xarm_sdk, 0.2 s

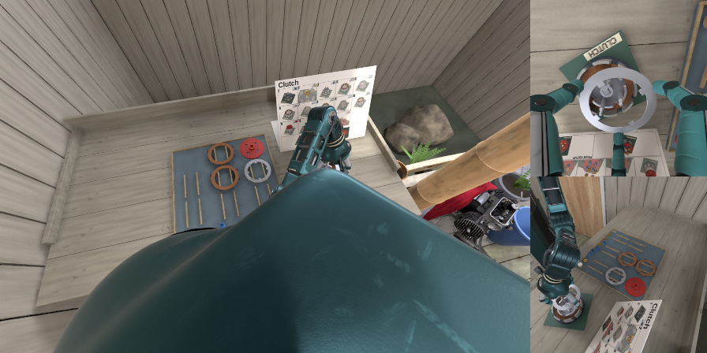R 119 -489 115, 0 1 -100, 96 29 1, 109, tips 0 -65 153, 54 31 152, -53 31 152. Base. Head -53 63. Camera 68 -51 776, 28 -36 -89, -79 -61 0
arm.set_servo_cartesian([119.5, -488.7, 115.1, 179.6, -0.5, 106.7])
arm.set_gripper_position(628)
arm.move_thumb(0.0, -64.5, 152.9)
arm.move_index(54.2, 31.3, 152.1)
arm.move_middle(-53.3, 30.8, 152.2)
base.move(0.0, 0.0, 0.0)
head.move(-52.6, 62.8)

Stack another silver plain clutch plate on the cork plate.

arm.set_servo_cartesian([106.6, -507.3, 114.8, 179.9, 0.1, 103.0])
arm.set_gripper_position(543)
arm.move_thumb(0.0, -59.0, 152.9)
arm.move_index(47.1, 25.3, 152.4)
arm.move_middle(-47.3, 24.8, 152.2)
base.move(0.2, 0.0, 0.0)
head.move(-52.5, 62.8)
